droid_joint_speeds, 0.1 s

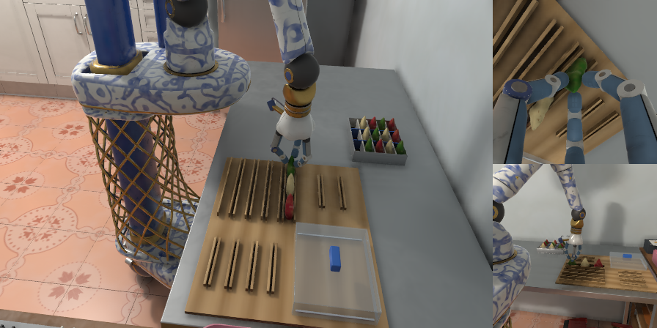R joints 42 41 2 115 9 29 -64, 375 -237 60, 0 13 -99, 97 26 4, 19, tips 0 -17 147, 16 9 147, -16 9 146. Torso joints 579. Base. Camera 354 -1044 629, -10 80 -60, 99 13 2

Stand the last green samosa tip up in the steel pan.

[0.00, 0.00, 0.00, 0.00, 0.00, 0.00, 0.00, 0.92, 0.000, 0.020, 0.000, -0.019, -0.020, 0.001, 0.019, -0.010, 0.001, 0.000, 0.000, 0.000, 0.00]
